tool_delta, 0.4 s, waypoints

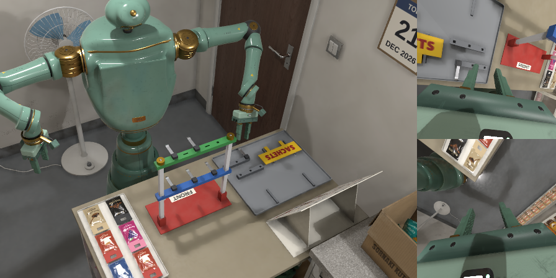R -516 1191 1043, 0 100 -1, -16 0 -99, 55. L 240 1351 1392, -5 89 -45, -83 -29 -48, 36. Base. Camera 1543, 5 70 71, 100 -7 0

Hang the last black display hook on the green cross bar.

R500500500 L451413592530514514500 B500500500
